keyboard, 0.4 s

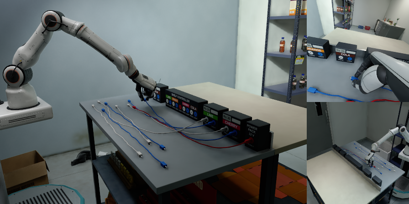R -66 434 1581, -12 92 36, 98 4 21, 0, tips 22 51 177, 23 81 178, 9 62 94, -14 58 83, -30 58 75. Base. Camera 492, -1 28 96, 100 4 0

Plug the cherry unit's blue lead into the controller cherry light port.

> d26 r34 s49 e15 j4 thumb 0 5 -2 index 0 -5 -1 middle 0 1 -3 ring 1 2 -2 little -1 1 -2
